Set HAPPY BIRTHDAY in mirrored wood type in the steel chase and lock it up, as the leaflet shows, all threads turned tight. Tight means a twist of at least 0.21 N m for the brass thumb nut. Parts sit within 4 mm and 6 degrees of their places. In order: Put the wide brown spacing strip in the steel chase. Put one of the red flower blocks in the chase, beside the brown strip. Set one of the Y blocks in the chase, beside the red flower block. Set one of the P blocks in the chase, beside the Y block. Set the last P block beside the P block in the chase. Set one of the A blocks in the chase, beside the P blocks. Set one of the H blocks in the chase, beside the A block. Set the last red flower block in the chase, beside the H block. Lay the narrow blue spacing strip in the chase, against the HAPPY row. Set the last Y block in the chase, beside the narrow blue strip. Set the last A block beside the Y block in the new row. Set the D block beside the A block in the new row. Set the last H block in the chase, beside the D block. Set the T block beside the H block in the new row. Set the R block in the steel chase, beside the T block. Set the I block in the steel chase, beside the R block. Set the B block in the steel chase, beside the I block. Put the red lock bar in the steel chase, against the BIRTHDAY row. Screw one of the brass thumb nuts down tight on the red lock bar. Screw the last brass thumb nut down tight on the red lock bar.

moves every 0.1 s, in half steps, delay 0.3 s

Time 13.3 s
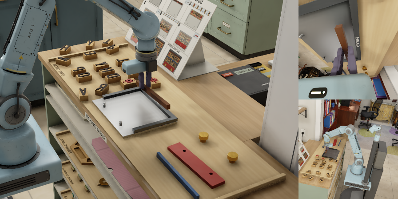C531 R506701604503600493587500549011e436608590

R500510498
hold
R500500500
hold
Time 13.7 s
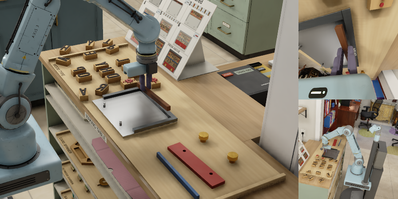C531 R506706609504600494587500549011e438610594

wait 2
R500510500
R500520500500498500500
R500524498
R500520500
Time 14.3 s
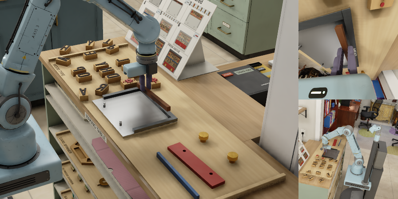C531 R506706609504600494587500549011e439610595

R499514504
R497506505
R497502503
R498502502502500502500
